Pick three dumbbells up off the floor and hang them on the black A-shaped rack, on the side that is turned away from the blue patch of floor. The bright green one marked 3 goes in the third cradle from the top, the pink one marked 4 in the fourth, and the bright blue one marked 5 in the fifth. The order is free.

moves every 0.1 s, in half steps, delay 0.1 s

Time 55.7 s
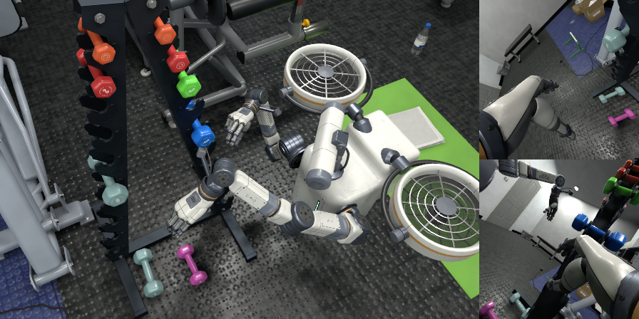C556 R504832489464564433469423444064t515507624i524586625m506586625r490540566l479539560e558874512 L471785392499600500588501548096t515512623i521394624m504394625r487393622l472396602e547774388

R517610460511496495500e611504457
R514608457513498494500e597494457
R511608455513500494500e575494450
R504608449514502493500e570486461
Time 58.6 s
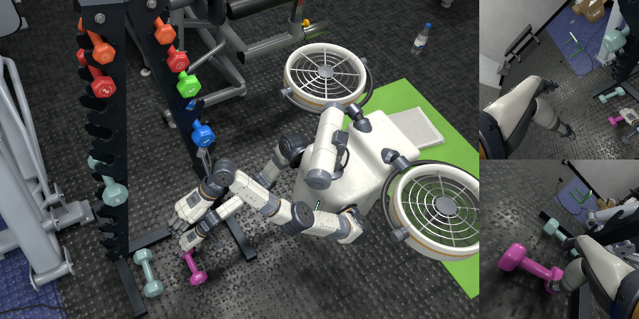C556 R457937424488599493413486453062t515508624i524585625m506585625r490540566l479539560e536878481 L471785392499600500588501548096t515512623i521394624m504394625r487393622l472396602e547775388

R506540484t500506500i500495500m500495500e487496487
R505558482t500505500i500495500m500495500e486494471
R505568482t500504500i500495500m500495500e484492455
R504564485501502502500t500504500i500495500m500495500e483490453
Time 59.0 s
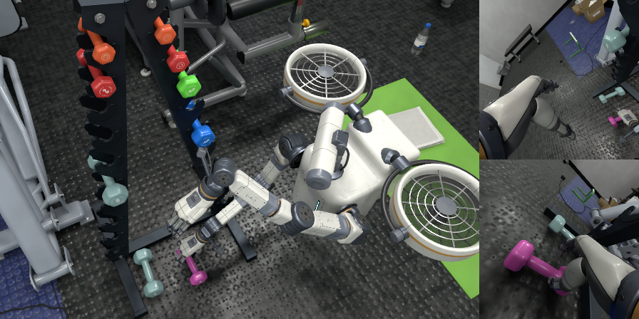C556 R458949421488599493413487452048t515515624i524578625m506578625r490540566l479539560e533877475 L471785392499600500588501548096t515512623i521394624m504394625r487393622l472396602e547774388

R502550492t500504500i500495500m500495500e481488460
R501534497500500500500t500504500i500495500m500496500e483488471
R502520499t500504500i500495500m500496500
R502510499t500504500i500495500m500496500
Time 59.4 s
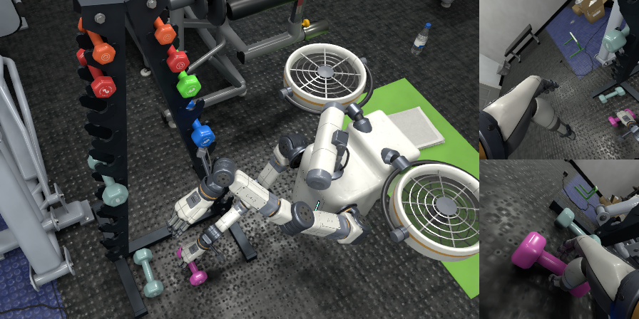C556 R458957419488599493413486453038t515520624i524572625m506573625r490540566l479539560e529875468 L471785392499600500588501548096t515512623i521394624m504394625r487393622l472396602e547774388

Rt500504500i500495500m500496500
Rt500504500i500495500m500496500
Rt500504500i500495500m500496500
Rt500504500i500495500m500496500
